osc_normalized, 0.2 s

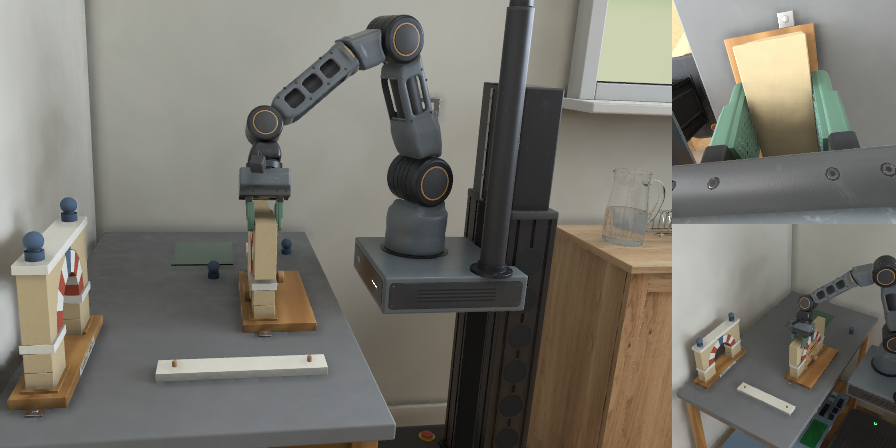R 422 201 198, 0 38 -92, 100 0 0, 40. Base. Camera 504 1375 510, -18 -95 -25, -98 17 5

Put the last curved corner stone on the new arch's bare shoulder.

[0.004, -0.028, -0.032, 0.000, 0.000, 0.000, 0.99, 0.000, 0.000, 0.000]
